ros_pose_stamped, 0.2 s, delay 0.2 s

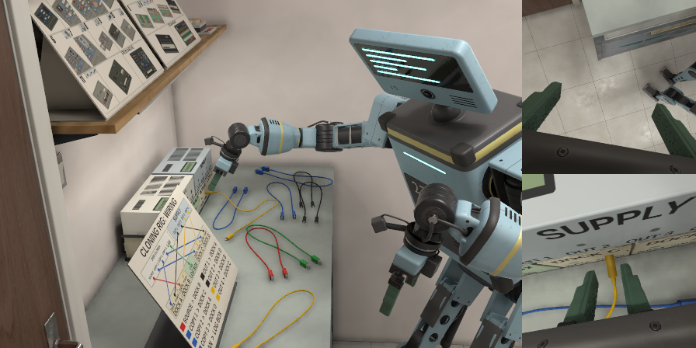R 499 -712 73, 43 -25 -87, -50 -87 0, 28. L 460 338 223, 16 -25 -96, -85 -53 0, 110. Base. Camera 1081 1191 900, -35 -86 -37, -92 39 -5
right_pose: {position: {x: 0.4987, y: -0.7117, z: 0.0727}, orientation: {x: 0.934, y: -0.250, z: 0.248, w: 0.069}}
right_gripper: {position: 0.0284}
left_pose: {position: {x: 0.4595, y: 0.3379, z: 0.2228}, orientation: {x: 0.864, y: -0.481, z: 0.131, w: 0.070}}
left_gripper: {position: 0.1100}
base: {forward: 0.0000, left: 0.0000, turn_left: 0.000}

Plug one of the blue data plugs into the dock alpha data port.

right_pose: {position: {x: 0.5155, y: -0.6498, z: 0.1010}, orientation: {x: 0.980, y: -0.050, z: 0.186, w: 0.055}}
left_pose: {position: {x: 0.4594, y: 0.3380, z: 0.2235}, orientation: {x: 0.864, y: -0.481, z: 0.131, w: 0.070}}
base: {forward: -0.0001, left: 0.0000, turn_left: 0.000}
